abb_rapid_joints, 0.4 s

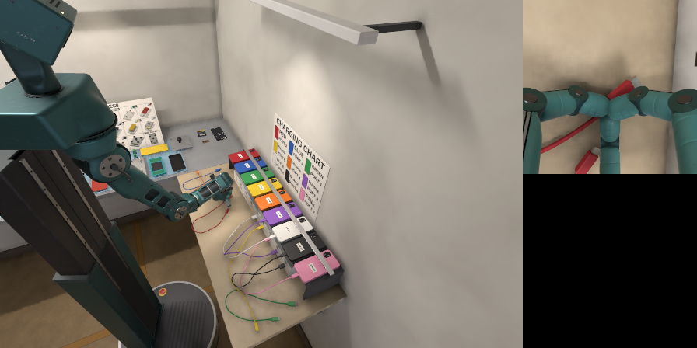R joints -49 19 67 34 -84 45, 341 397 15, 28 36 -89, 96 -18 23, 1, tips 0 -9 136, 6 3 134, -9 5 136. Torso joints 822. Base. Camera 445 -524 1016, 5 74 -67, 100 -4 3
MoveAbsJ [-48.7,18.6,66.6,34.4,-84.4,44.8], vmax, fine, tool0;
g_MoveTo 0.7;
Set_thumb [0.0,-9.5,136.0];
Set_index [5.6,3.2,133.8];
Set_middle [-8.7,5.0,136.2];
Set_torso [821.7];
Set_base [0.0,0.0,0.0];

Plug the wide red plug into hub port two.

MoveAbsJ [-56.4,10.7,90.3,31.5,-87.5,68.4], vmax, fine, tool0;
g_MoveTo 0.0;
Set_thumb [0.0,3.6,126.2];
Set_index [-7.5,-4.8,122.1];
Set_middle [8.4,-5.0,121.5];
Set_base [-0.1,0.0,0.0];
